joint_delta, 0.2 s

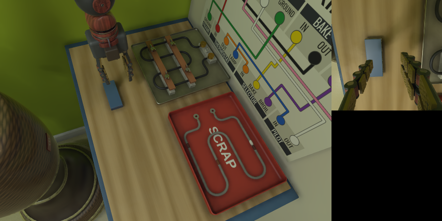R joints -13 1 39 105 -1 33 98, 475 101 104, 2 0 -100, 100 10 2, 56. Torso joints 261. Camera 473 -305 651, 19 41 -89, 95 -30 7

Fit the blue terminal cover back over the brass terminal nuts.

R492576473409500542507482
